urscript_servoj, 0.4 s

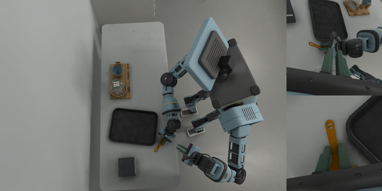R joints 85 -12 -91 72 -151 63 55, 485 223 16, 47 36 -81, 62 -79 1, 18. L joints 40 56 17 129 -83 90 2, 418 306 291, 39 -62 -68, -68 -69 24, 8. Torso joints 408. Base. Camera 649 393 1562, -8 -34 -94, -97 25 -1
servoj([1.4787, -0.2085, -1.5849, 1.2480, -2.6272, 1.0975, 0.9567]) # right
rq_move(213) # right
servoj([0.6993, 0.9804, 0.2920, 2.2460, -1.4521, 1.5669, 0.0280]) # left
rq_move(235) # left
set_torso([0.408])
set_base([0.000, 0.000, 0.0000])

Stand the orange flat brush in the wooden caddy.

servoj([1.4909, -0.2064, -1.5744, 1.2679, -2.6199, 1.1210, 0.9597]) # right
rq_move(255) # right
rq_move(234) # left
set_base([0.000, 0.000, -0.0001])
